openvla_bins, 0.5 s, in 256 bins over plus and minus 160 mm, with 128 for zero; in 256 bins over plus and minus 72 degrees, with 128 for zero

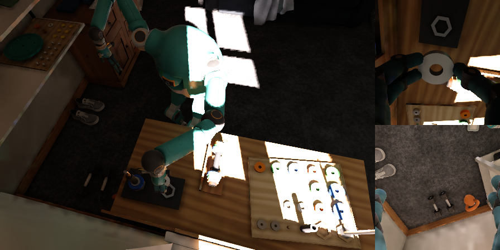R -492 -384 1359, 3 47 88, 83 48 -29, 126, tips 0 -75 146, 12 74 147, -12 74 147. L -99 226 872, 4 48 88, 11 -87 47, 37, tips 0 28 145, 12 -25 146, -12 -27 146. Base. Camera 1181, -4 -48 -88

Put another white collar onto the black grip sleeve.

128 128 128 128 128 128 255 128 128 128 128 128 128 128 128 128 128 128 128 128 128 128 43 128 128 128 128 128 128 128 128 128 149 63 128
